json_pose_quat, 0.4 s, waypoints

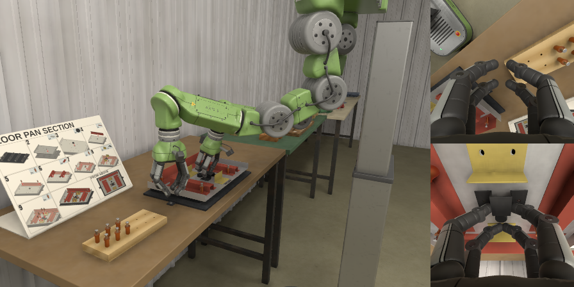R 473 130 906, 31 -1 -95, -1 100 -1, 24, tips 19 -21 146, 18 19 146, -18 5 146, -18 -5 146. L 396 462 969, 0 0 -100, 58 81 0, 11, tips 19 13 146, 18 -14 146, -18 -14 146, -18 14 146. Base. Camera -124 1178 1352, 45 -85 -27, -88 -47 2
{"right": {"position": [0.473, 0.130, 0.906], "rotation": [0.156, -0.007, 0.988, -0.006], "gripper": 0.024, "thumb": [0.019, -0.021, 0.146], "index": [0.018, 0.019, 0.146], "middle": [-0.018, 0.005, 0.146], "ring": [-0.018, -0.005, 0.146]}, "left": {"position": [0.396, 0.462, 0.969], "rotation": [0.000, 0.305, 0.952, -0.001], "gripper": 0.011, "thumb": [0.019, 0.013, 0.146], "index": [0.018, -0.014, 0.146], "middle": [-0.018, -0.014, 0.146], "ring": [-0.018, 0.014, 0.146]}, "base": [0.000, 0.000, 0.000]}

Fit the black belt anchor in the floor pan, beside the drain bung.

{"right": {"position": [0.474, 0.129, 0.900], "rotation": [0.159, -0.003, 0.987, -0.010], "gripper": 0.009, "thumb": [0.019, -0.005, 0.140], "index": [0.018, -0.004, 0.137], "middle": [-0.018, -0.015, 0.135], "ring": [-0.018, 0.015, 0.135]}, "left": {"position": [0.396, 0.461, 0.969], "index": [0.018, -0.014, 0.147], "middle": [-0.018, -0.013, 0.146]}}
